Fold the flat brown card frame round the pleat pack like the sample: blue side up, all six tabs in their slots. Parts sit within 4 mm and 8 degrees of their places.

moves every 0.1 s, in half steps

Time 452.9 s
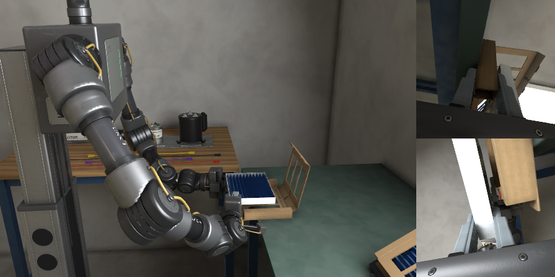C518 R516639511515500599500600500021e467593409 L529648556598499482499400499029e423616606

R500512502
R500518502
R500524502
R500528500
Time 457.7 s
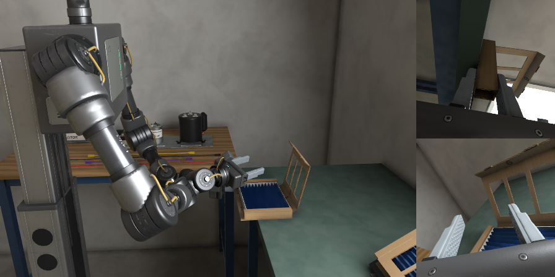C518 R535616529582501557556515419065e462605430 L529648556598499482499400499029e423616606

R563456502395492462504e596426479
R567460502392490470500e600414482
R569466501391486475504e604402490
R569476501393480478500e599392499
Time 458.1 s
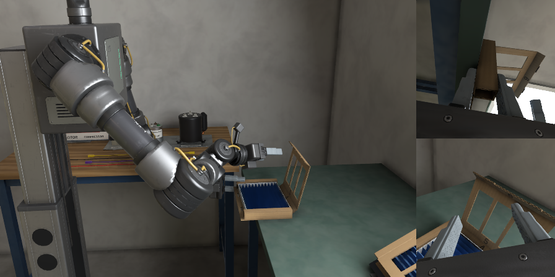C518 R549609529580526553558445440073e482589427 L529648556598499482499400499029e423616606

R571482499394476482503e593388510
R568494497401474489500e579396526
R564502496406474495500
R560508495413472501500
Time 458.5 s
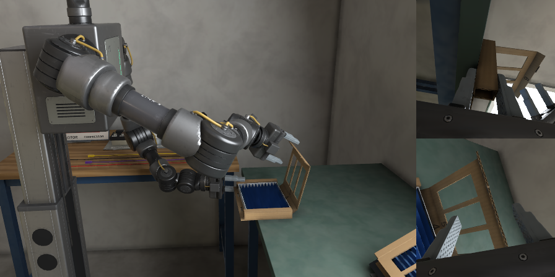C518 R563607529575552540557418500076e499568432 L529648556598499482499400499029e423616606

R554512494425476510500
R543514493449492522500
R532516495472508529500
R514530496489510522500
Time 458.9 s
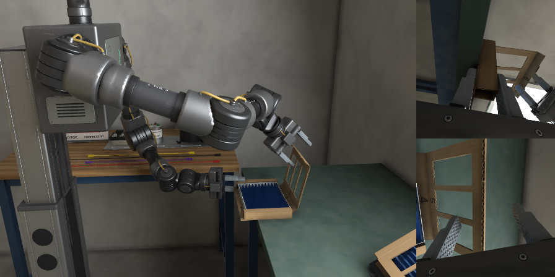C518 R571609527566571525566429526076e505558448 L529648556598499482499400499029e423616606

R500544498
R486544498498502502500
R474530500502504502494
R442514507507506507500e492520489
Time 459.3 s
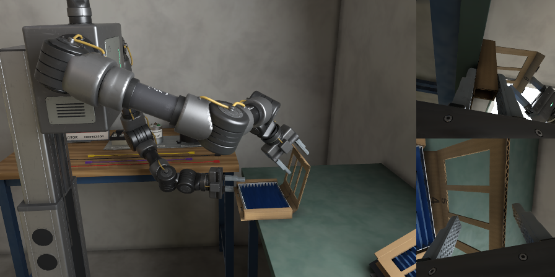C518 R569617527563574522570433525076e504562450 L529648556598499482499400499029e423616606

R418502509510508513488
R407498511512508514500
R408506508512510514496
R412514510514510514500
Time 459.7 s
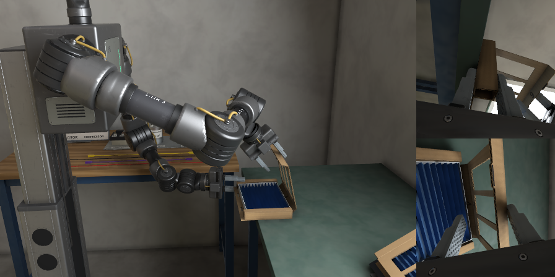C518 R549617529558578525577438513061e502568448 L529648556598499482499400499029e423616606

R416520509515508516497
R420528508515508518500
R429532509515508518496
R436540508513508516500
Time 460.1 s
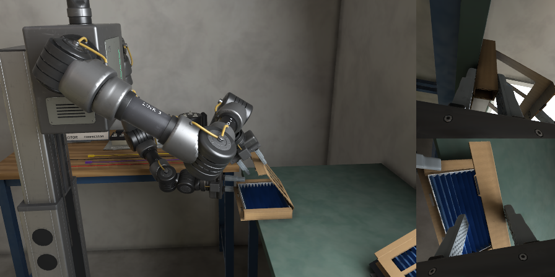C518 R534623531551581531584446502054e497577448 L529648556598499482499400499029e423616606

R444546507515506516496
R453554507515506518500
R460560506515506518496
R469564507515506518500e467534471
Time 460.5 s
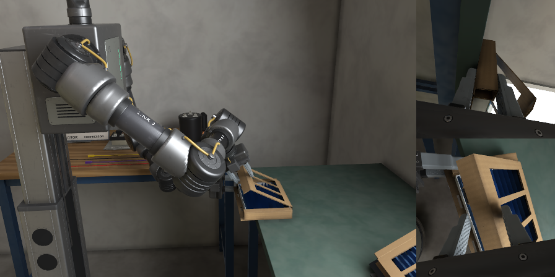C518 R525632532544583536589456494046e490585444 L529648556598499482499400499029e423616606

R477562508515504516500
R490540504511502508500
hold
hold
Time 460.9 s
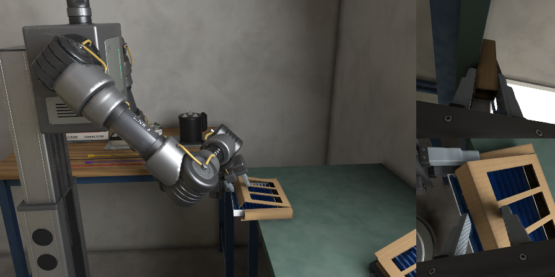C518 R522640533539582542592462489046e485589440 L529648556598499482499400499029e423616606

hold
R511514504506500509500
R519526505509502517500
R521528505508502513500
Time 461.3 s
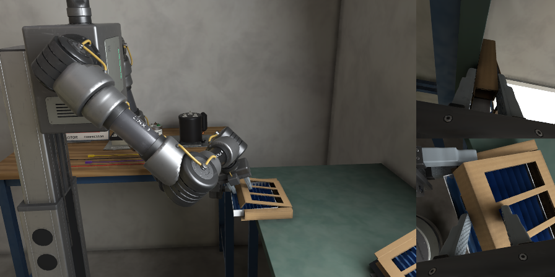C518 R524643533534583544594468488046e485589440 L529648556598499483499400499029e423616606

R518522501503500506500
R512524500
R508524499 L500504500
hold
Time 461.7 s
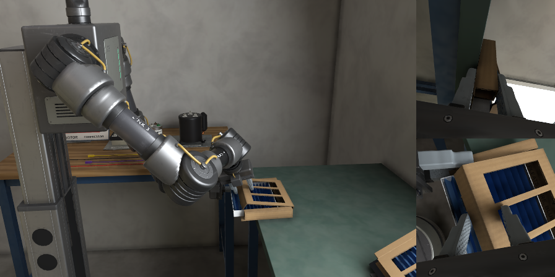C518 R525643534531583546595472487046e486589440 L529648556598497483497400499029e423616605

R502522498495502497494
R500520498
R495520497496500499489
R493520497
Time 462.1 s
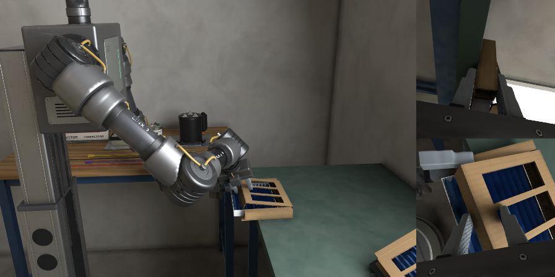C518 R525643534533582546594470486040e485590440 L529648556598499483499400499029e423616605

R493522497496500501483
R491522497
R493528497
hold
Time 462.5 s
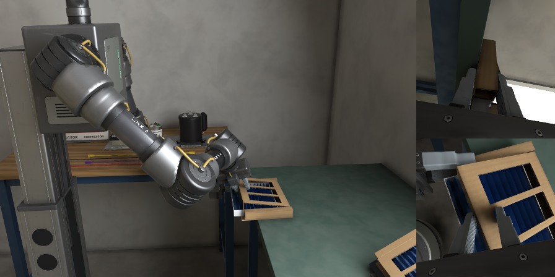C518 R524642534535581547594468485030e484590439 L529648556599498483498400499029e423616605

hold
R494514499487498506500
R494502499481498507510
R494492501485498504507
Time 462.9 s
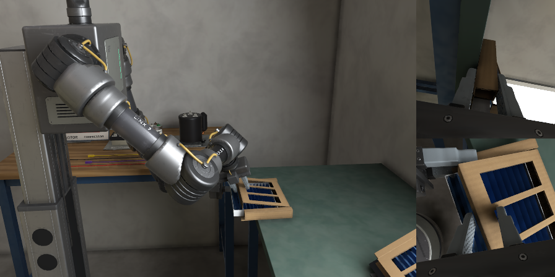C518 R523642533533585541594469488039e486589442 L529648556598499482499400499029e423616606

R496486503496500499514
R496488499501498494500
R491496495503498491500
R493500497501498492500
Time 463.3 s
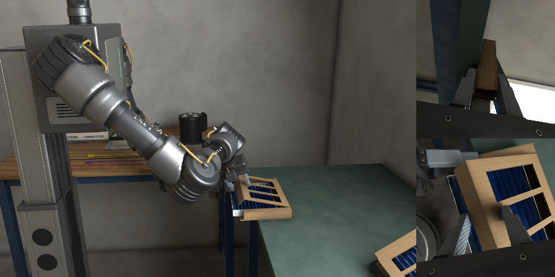C518 R522640533536584541593465489047e486589441 L528648556598499481499400499029e423616606

L500504502498498502500
hold
hold
hold
hold
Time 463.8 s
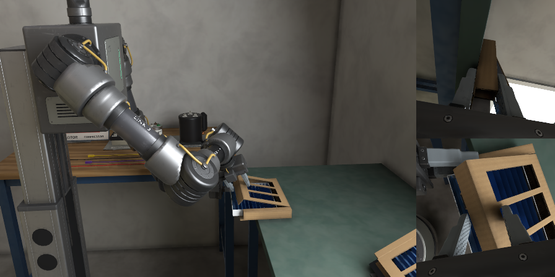C518 R522640533538583541592463489047e486589441 L528648555598499481498400500029e423616606

R484488499494488491500
R465478497487476480500
R447478496479466467500 L503504504
R441490497475462457500e504492485
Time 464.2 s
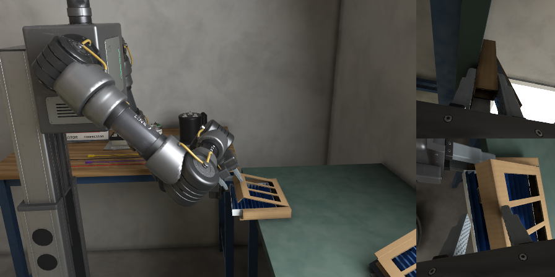C518 R514637533544580540585448509047e486589440 L528648555598499482499400500029e423616606

R457506497475460455500e514478475
R479518495477462459500e531458477
R499532494481466467500e543444487
R515538494485470472500
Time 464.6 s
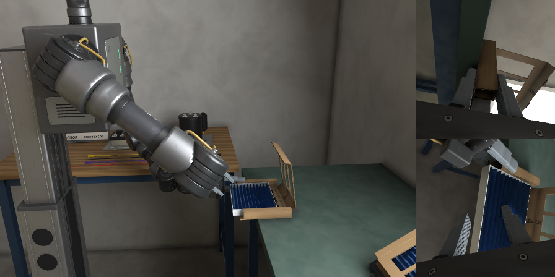C518 R511641532555573541563432538047e491582436 L528648556598499482499400500029e423616606

R534526497491482483500
R549510500497492494500
R557502503
R557500501
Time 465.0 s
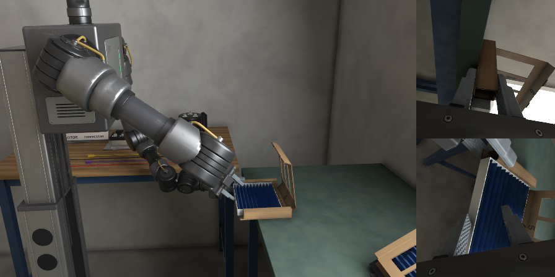C518 R520643532556571542557430543047e495576437 L528648556598499482499400500029e423616606

R538500500
R520500501
hold
hold
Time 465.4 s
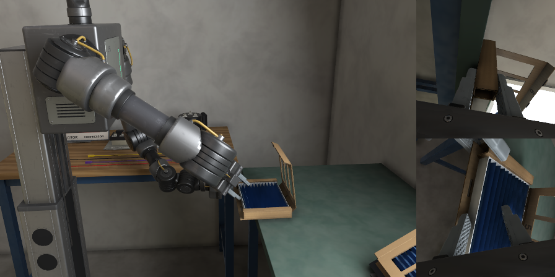C518 R524643532556571542557430543047e496575437 L528648556598499482499400500029e423616606

hold
R484480488500506500500
R472458478500512500506
R482430476500516500500e495502483
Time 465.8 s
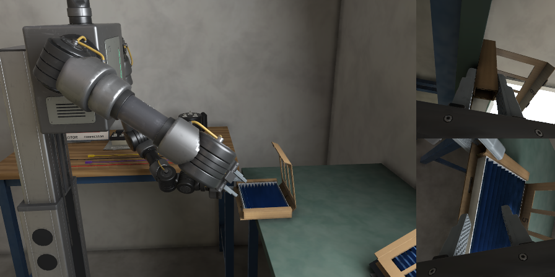C518 R521638529558571539559430540047e495575435 L528648556598499482499400500029e423616606

R509412482500516500513e494508499
R541398492500514500500e499508522
R562400494498514500508e512498549
R581408497498514502500e528468560
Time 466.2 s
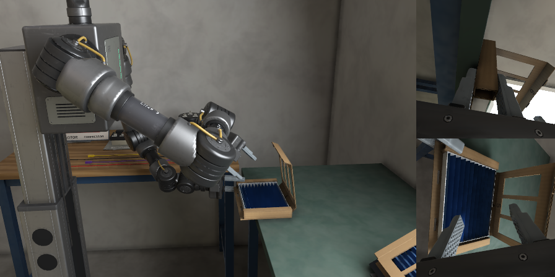C518 R527620527561571535562430535068e496576438 L528648556598499482499400500029e423616606

R593418500497516505507e550428551
R603444500497516505500e546420535
R607470499497516505500e532440523
R597494499497514505500
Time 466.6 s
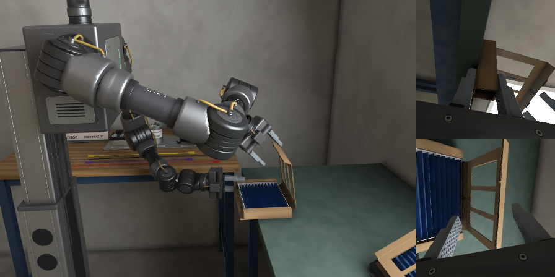C518 R550608527563574526568432528075e504563445 L528648556598499482499400500029e423616606

R579504500499512504500
R547522501500508502500
R514540500500504500500
R488546500500502500500
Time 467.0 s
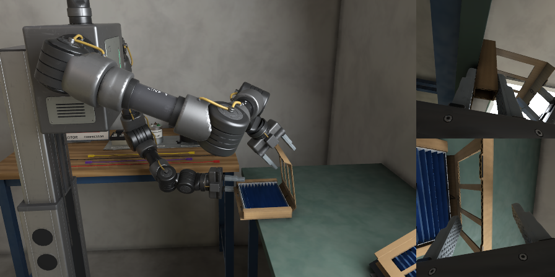C518 R557613527562575522571434525075e504562448 L528648556598499482499400500029e423616606

R474536502502502502495
R450526506507506507500
R429522509512510512489
R417522513514512514500
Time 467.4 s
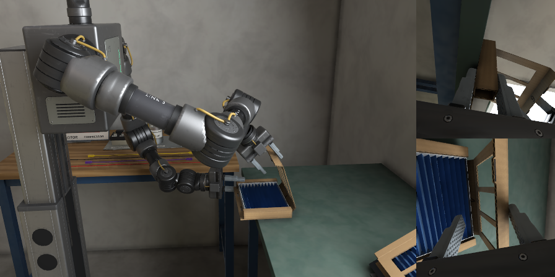C518 R546618528559577524575437518064e501568448 L528648556598499482499400500029e423616606

R423524512515512516496
R429528513517510518500
R437532512517510518495e479532497
R445538511517510518500
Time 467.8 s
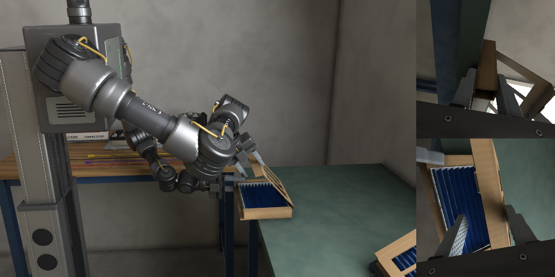C518 R533623530553580528582443506055e496577448 L528648556598499482499400500029e423616606

R451542510515508518496
R461550508517508518500
R469552509517506518495
R473558508517506520500
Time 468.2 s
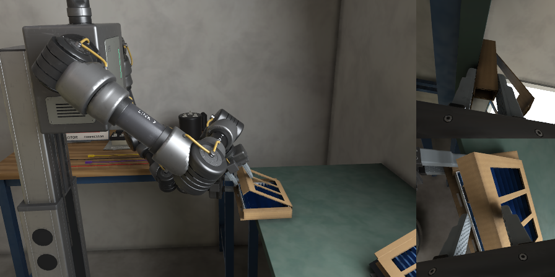C518 R524634532544583535589455494046e491584444 L528648556598499482499400499029e423616606

R479556509517506520500
R487540506512504512500
hold
hold
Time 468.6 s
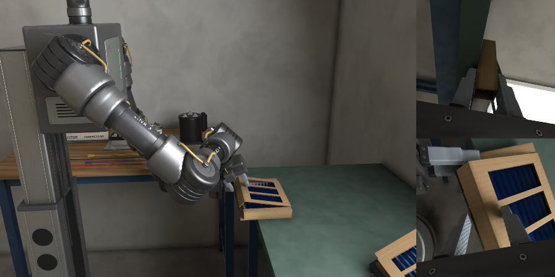C518 R522640533539583540592462489046e486589441 L528648556598499482499400499029e423616606

hold
R510514502507500509500
R521526505513500516500
R525530502510502513500
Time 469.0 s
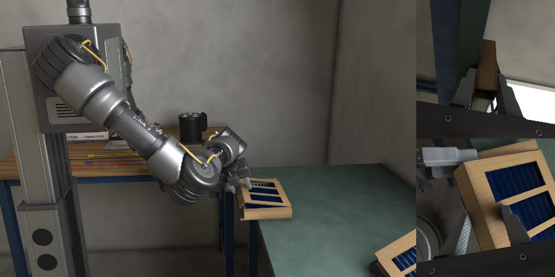C518 R523643533534583544594468488046e486589440 L528648556598499482499400499029e423616606

R518522501
R510516502502500500500
R506510501
R502504502500500500500
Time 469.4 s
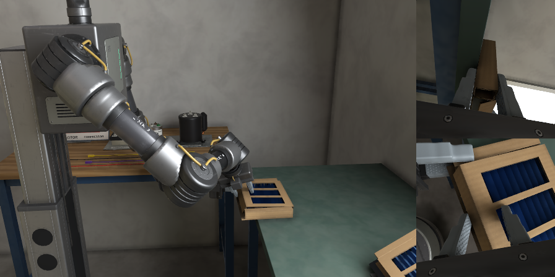C518 R525646534533583546594470487046e485590440 L529648556599499483499400499029e423616605

R498500500500500500493
R496498499
R494498499500500500488
R494498499
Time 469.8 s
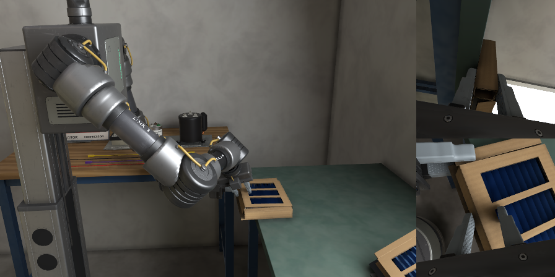C518 R524646533533583546594470486035e485590440 L529648556598499483499400499029e423616606

R494498499500500500490
R494498499
R492498499
hold
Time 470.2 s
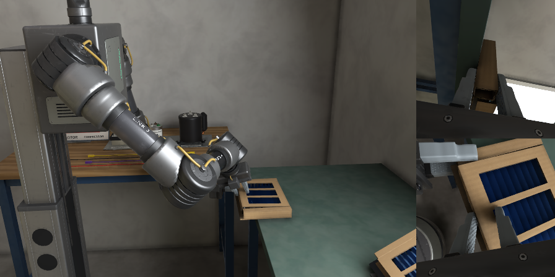C518 R523645533533583546594470486028e484590439 L528648556598498482498400500029e423616606

R496500501500500500497
R498500500500500500497
R498500500500500500497
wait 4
R500498500
R502496500
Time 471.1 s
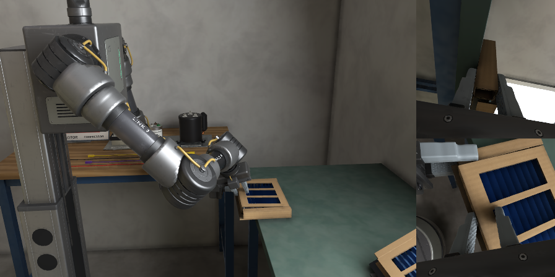C518 R523645533532583546595470487028e484590439 L528648556598498482498400500029e423616606

R504496501
R506498501
hold
hold
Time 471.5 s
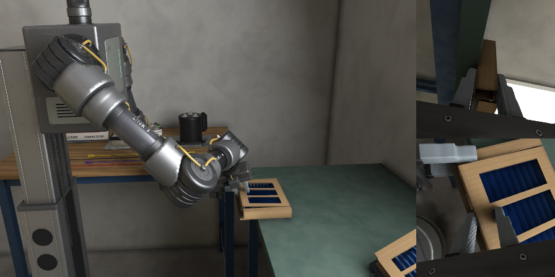C518 R524645533532583546595471487028e485590439 L528648556598499482498400500029e423616606

hold
hold
R504500499
R504502499
R502504500
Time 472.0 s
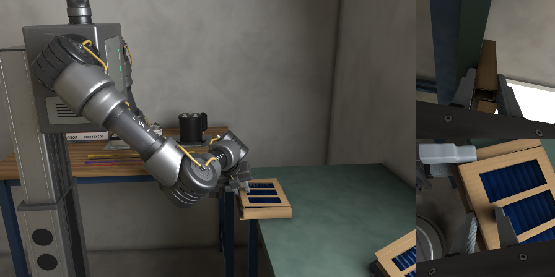C518 R524645533532583546595471487028e485590439 L528648556598499482498400500029e423616606

R502508500
R502508500
R502508502
R502508502
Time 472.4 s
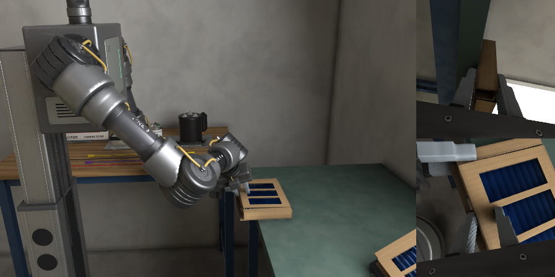C518 R524646533533583546594470487028e484590439 L528648556598499482499400499029e423616606

R504508501
R506508501
hold
hold
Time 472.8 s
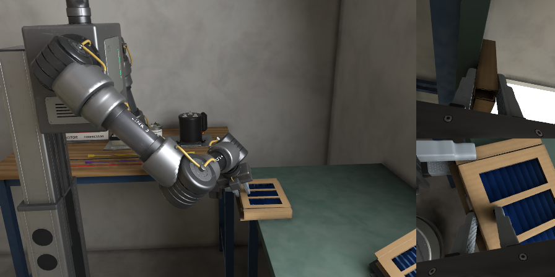C518 R524646533533583546594469487028e484590439 L528648556598499482499400499029e423616606

R504508501
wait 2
R502498502
R500490500
R502488502
R502490502
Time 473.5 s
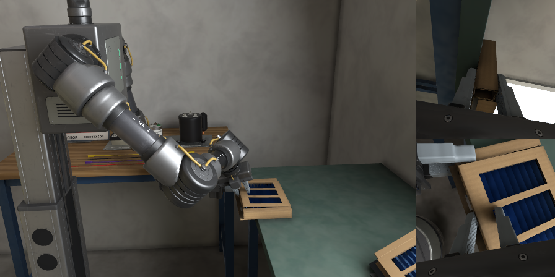C518 R524645533532583546595470487028e485590439 L528648556598498482498400500029e423616606

R502496500500502500500
R502498500
hold
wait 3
R500504500
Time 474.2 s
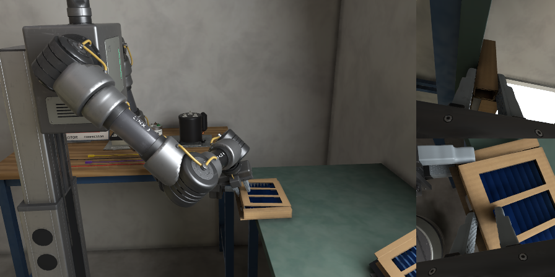C518 R524644533532583546595471487027e485589440 L529648556598499482498400500029e423616606

R500506500
R500508500
R502508500
R502510500
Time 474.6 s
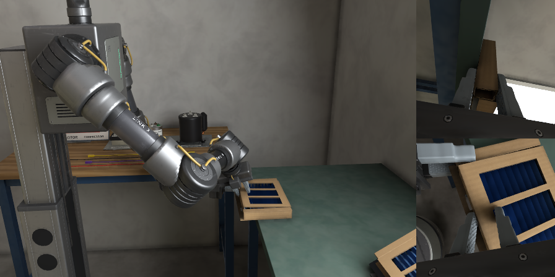C518 R524645533532583546595470487028e485590439 L529648556598499482499400499029e423616606

R504508501
R504508501
R506506501
hold
